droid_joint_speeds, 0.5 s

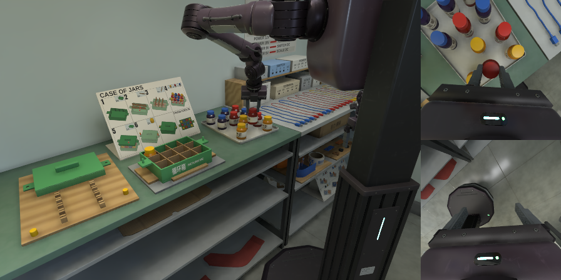R joints -32 -3 5 117 -2 -85 -4, 285 -245 804, 0 0 -100, 0 -100 0, 110. L joints 91 50 -118 111 -49 -22 -50, 483 181 934, 34 -9 -94, -26 -97 0, 37. Torso joints 830. Base. Camera -658 542 1349, 89 -12 -43, -15 -99 -4

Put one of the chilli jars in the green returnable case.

[0.00, 0.00, 0.00, 0.00, 0.00, 0.00, 0.00, 0.00, 0.23, 0.78, 0.00, 0.42, -0.18, 0.09, -0.35, 0.75, 0.000, 0.000, 0.000, 0.000]
